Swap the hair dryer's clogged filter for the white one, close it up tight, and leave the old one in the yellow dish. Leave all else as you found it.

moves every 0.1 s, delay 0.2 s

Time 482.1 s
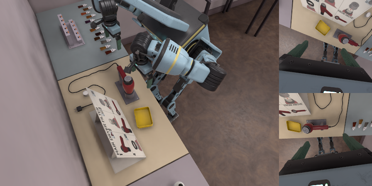C557 R462698459500600499441501581110e442663531 L500693396500600500441500581110e571664376

hold
B500499500
B500496499
B499492499
B499488498
B499485498
B498481497
B498477497
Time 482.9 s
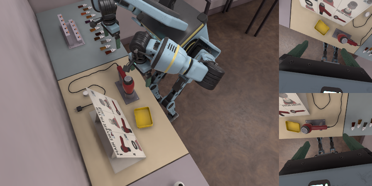C557 R460698462500600500441500581110e441663534 L498693398500600500441500581110e569664378

B498474496
B497472496
B497470495
B497467495
B497465495
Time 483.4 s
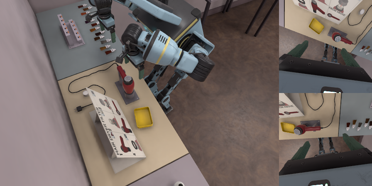C557 R453698474500600500442500582110e434663547 L490693410500600500442500582110e561664389

B497464494
B497463494
B497462494
B496461494
B496461494
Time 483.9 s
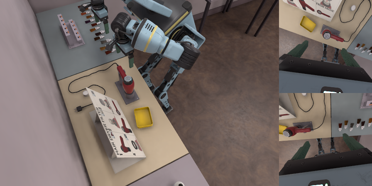C557 R442698493500600499444500583110e425663566 L478693428500600500444500583110e548664405

B496462494
B497463495
B497464495
B497466495
B497468495
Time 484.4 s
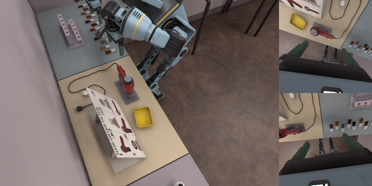C557 R431698514500600499446501584110e416663587 L466693448500600500446500584110e535664424

B497471495
B498473496
B498476496
B498479497
B498482497
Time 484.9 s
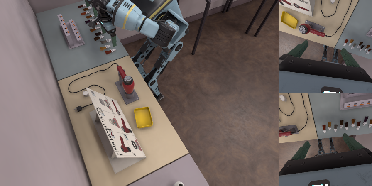C557 R423698531500600499447501585110e409663604 L456693464500600500447500585110e525664439

B499486498
B499490499
B500494499
hold
hold
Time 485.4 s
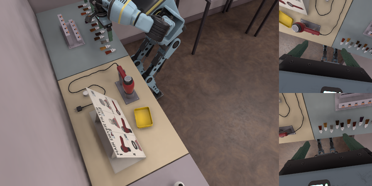C557 R418698540500600499448501586110e405663613 L451693473500600500448500585110e520664447

hold
hold
hold
L504505495500503500500
L509511488500507500470
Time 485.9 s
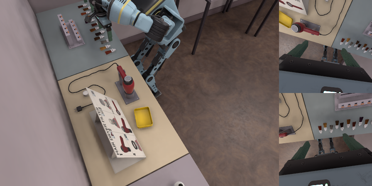C557 R418698540500600499448500586110e405663613 L451693473500600500448500585110e519664447

L515518479500511500500
L519523472500514500500
L522527468500515500500
L524529467500515500500e530524484
L524530467500515500500e531523487
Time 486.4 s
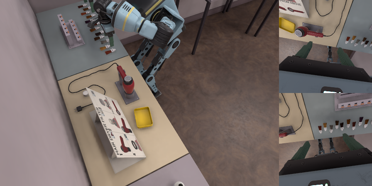C557 R418698540500600499448501586110e405663613 L457700465500600500462500592080e526671441

L524530467500515500500
L523532467500515499500
L523532467500516499500
L522532469499515500500
L520531471499515500500
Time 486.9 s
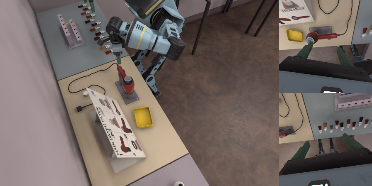C557 R418698540500600499448501586110e405663613 L469716447500600501489499599080e543685434

L517528476500515500500
L513524483500515500500
L508518490500512500500
L503511495500508500500
L501506498500504500500
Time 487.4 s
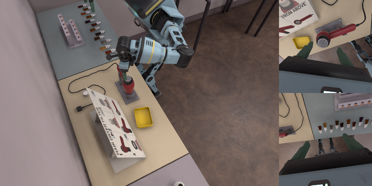C557 R418698540500600499448501586110e405663613 L480732433500600500518500598080e555696433

L500503499
hold
hold
hold
L500509500
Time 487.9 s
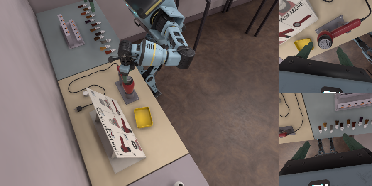C557 R418698540500600499448500586110e405663613 L480736431500600500526499597080e556698433

L500518499
L500524499e502504500
L500522500e503504500
L501515500e501503500
L501508500e500502500
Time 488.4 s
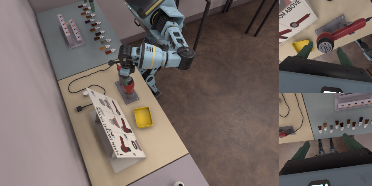C557 R418697540500600499448500586110e405663613 L480743431500600500526499597080e557700433

Le501498501
hold
hold
L500499500500500500460
L500501500500500500460
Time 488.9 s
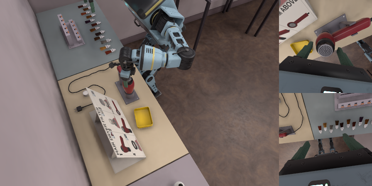C557 R418698540500600499448500586110e405664613 L480747431500600500525500597080e558700433

L500501500500500500460
L500500500500500500460
L500500500500500500490
L500500500500500500490
L500500500500500500490
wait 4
L500500500500479500500
L500500500500457500500
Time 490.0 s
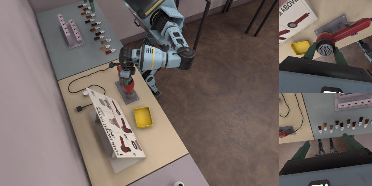C557 R418698540500600499448500586110e405664613 L480747431500600500526500597056e558700433

L500500500500449500500
L500500500500449500500
L500500500500449500500
L500500500500449500500e499498500
L500500500500449499500
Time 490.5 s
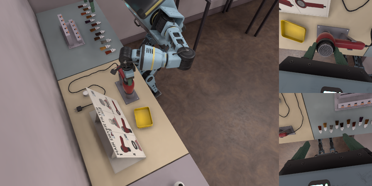C557 R418698540500600499448500586110e405664613 L480747431500600500458500591056e558701433

L500500500500449499500
L500500500500449500500e500497501
L500500500500449500500
L500499500501449500500
L500499500501449500500
